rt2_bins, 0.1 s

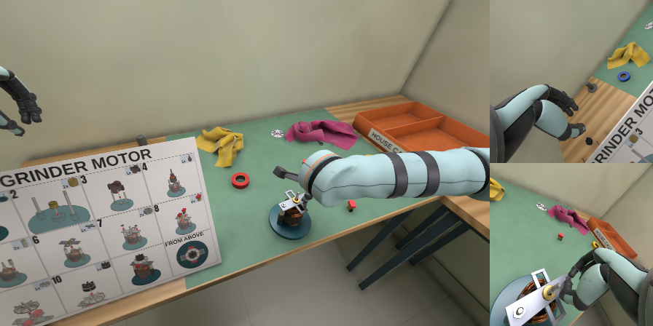R 476 -207 96, 10 10 -99, 72 -69 0, 2, tips 15 28 90, 16 47 91, 5 37 53. L 484 307 327, 0 0 -100, -99 -12 0, 23, tips 13 -22 104, 20 -57 105, 5 -57 106. Base. Camera 175 -8 507, 72 -8 -69, -10 -99 2

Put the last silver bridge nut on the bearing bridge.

0 128 128 128 128 128 128 241 128 128 128 127 129 128 128 128 128 128 128 128 128 128 128 183 128 128 128 128 128 128 128 128 128 128 128 128
